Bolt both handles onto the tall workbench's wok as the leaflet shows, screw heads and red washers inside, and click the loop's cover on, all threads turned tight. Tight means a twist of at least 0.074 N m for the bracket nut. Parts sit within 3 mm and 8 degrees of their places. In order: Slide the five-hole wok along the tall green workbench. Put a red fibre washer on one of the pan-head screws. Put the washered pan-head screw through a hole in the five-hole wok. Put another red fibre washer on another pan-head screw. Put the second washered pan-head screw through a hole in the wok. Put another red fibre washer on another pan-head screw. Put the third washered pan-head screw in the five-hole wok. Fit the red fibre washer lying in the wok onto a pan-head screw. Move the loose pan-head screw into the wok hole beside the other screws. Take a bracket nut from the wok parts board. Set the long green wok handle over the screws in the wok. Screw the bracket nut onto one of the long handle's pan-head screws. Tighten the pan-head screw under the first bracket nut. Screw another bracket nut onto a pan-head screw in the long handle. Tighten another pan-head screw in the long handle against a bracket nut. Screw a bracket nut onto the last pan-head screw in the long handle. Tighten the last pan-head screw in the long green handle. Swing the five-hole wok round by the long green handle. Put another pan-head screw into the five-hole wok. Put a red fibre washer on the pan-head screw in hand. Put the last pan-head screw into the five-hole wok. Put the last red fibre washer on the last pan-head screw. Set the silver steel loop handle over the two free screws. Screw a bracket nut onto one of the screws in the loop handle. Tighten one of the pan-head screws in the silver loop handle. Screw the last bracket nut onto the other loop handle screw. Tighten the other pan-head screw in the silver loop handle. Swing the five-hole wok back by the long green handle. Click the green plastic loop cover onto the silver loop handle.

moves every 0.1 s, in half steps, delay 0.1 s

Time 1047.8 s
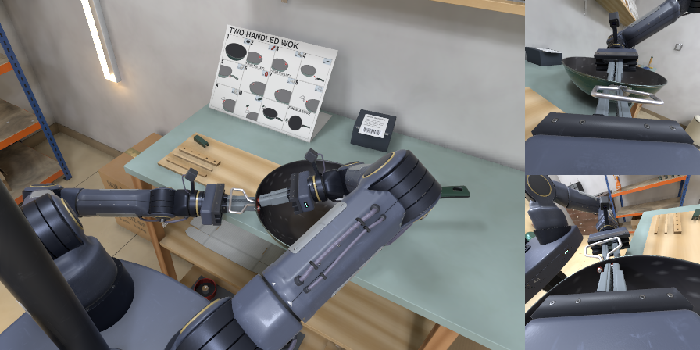C542 R495664409406535503510518598006e546593347 L492667409600498496496487401011e356669414

L502498498
R500498498
hold
hold
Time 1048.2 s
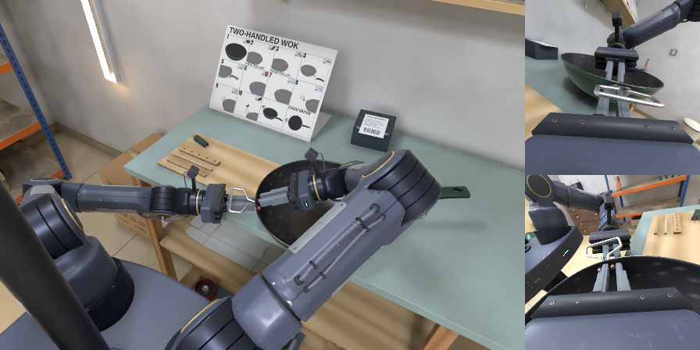C542 R495664409406535503510518598009e546593347 L492667409600498494494482402011e356667415

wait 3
R502498500500500500504
hold
hold
R500500498
